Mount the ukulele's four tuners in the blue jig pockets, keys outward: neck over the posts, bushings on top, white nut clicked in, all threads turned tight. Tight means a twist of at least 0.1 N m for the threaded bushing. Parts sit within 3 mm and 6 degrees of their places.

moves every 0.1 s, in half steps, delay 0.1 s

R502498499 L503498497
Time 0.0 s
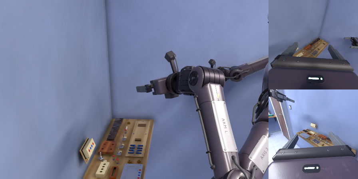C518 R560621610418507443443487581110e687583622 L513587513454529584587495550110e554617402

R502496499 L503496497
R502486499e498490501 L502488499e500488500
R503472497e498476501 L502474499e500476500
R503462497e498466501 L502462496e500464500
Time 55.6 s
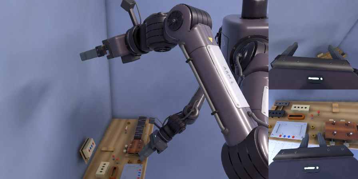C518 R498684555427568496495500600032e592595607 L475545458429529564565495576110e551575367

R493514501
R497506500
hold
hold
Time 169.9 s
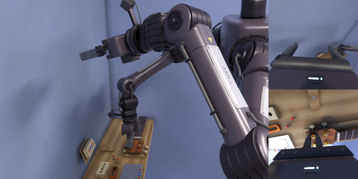C518 R489680574500600501543500590014e549577602 L475545458429529564565495576110e551575367

R503498497500618500500e503516495
R503498497498618501500
R502498499498618501500
R502498499500618500500
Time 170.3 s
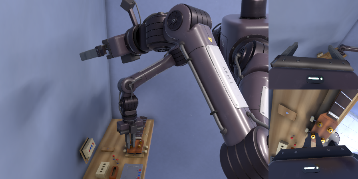C518 R489680574500600500598500522014e551581602 L475545458429529564565495576110e551575367

R502498499500618500500
R500498497500618500500
R500498497498618501500
R500498497498620501500e502514493
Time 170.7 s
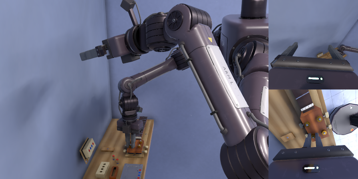C518 R489680574500600501578500438014e553586601 L475545458429529564565495576110e551575367

R500498497498620501500
R502498499500618500500
R503498500500618500500
R504498499500620500500
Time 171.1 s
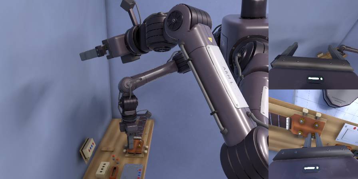C518 R489680574500600500501500400014e555589600 L475545458429529564565495576110e551575367

R504498499500612500500
R502498499498570501500
R502498499498524501500
R500498500500504500500
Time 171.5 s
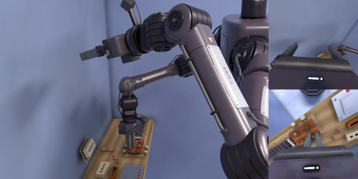C518 R489680573500600500440500420013e556592599 L475545458429529564565495576110e551575367

hold
hold
R502498499501522502500
R502498499501542502500
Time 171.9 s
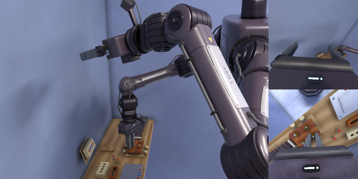C518 R489680573500600500438500421013e556592598 L475545458429529564565495576110e551575367

R503498500500532500500
hold
hold
R502498499500526500500
